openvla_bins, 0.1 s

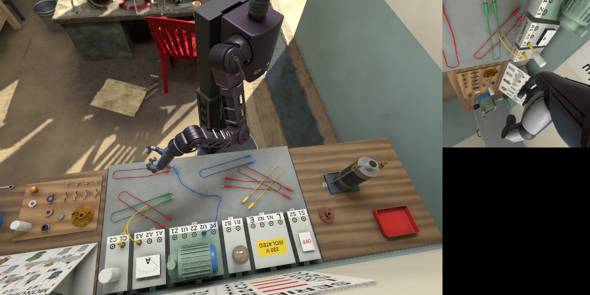R -272 40 786, -98 -10 15, -8 99 14, 21, tips 14 16 90, 14 63 91, 5 36 62, -8 34 55, -18 33 50. Base. Camera 1026, 3 -45 -89

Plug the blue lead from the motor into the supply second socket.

123 119 142 109 147 145 66 128 128 128 128 128 128 128 128 128 128 128 128 128 128 128 128 128 128
